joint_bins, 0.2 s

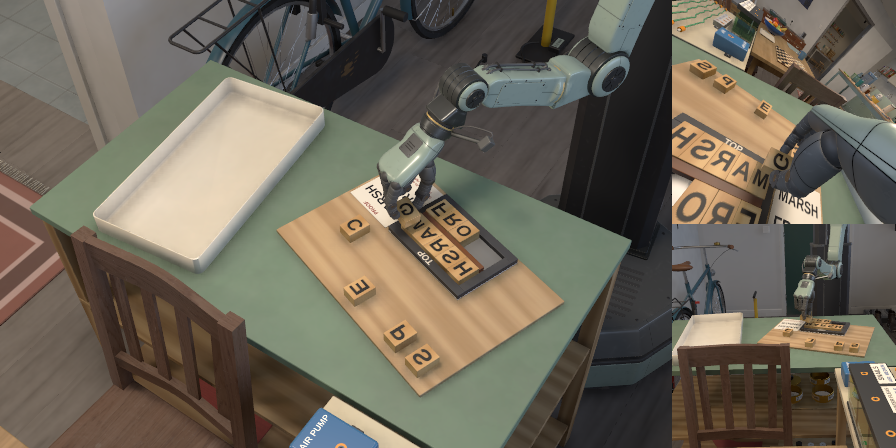R joints 33 10 102 0 -73 0, 571 -295 890, 4 -3 -100, 84 -54 5, 18, tips 20 31 149, 20 81 150, 8 54 76, -14 51 68. Torso joints 696. Camera 1613 183 2130, -57 -35 -75, -46 88 -6

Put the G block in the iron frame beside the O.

132 130 128 160 115 80 5 128 128 128 128 128 128 128 128 128 128 128 128 128
